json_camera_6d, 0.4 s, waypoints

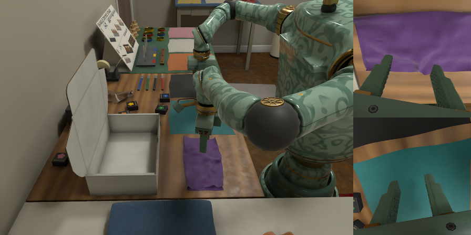R 100 -145 1169, 0 82 57, 100 0 0, 36. L 88 77 853, 1 82 57, 23 -55 80, 55. Base. Camera 648, 0 -82 -57
{"right": {"position": [0.100, -0.145, 1.169], "rotation": [-0.002, -0.569, 0.822, 1.000, -0.003, 0.000], "gripper": 0.036}, "left": {"position": [0.088, 0.077, 0.853], "rotation": [-0.973, -0.125, 0.193, 0.230, -0.552, 0.801], "gripper": 0.055}, "base": [0.000, 0.000, 0.000]}

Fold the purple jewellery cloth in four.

{"right": {"position": [0.100, -0.144, 1.168], "rotation": [-0.001, -0.570, 0.822, 1.000, -0.003, -0.001], "gripper": 0.036}, "left": {"position": [0.100, 0.065, 0.863], "rotation": [-1.000, 0.003, 0.008, 0.005, -0.566, 0.824], "gripper": 0.060}, "base": [0.000, 0.000, 0.000]}
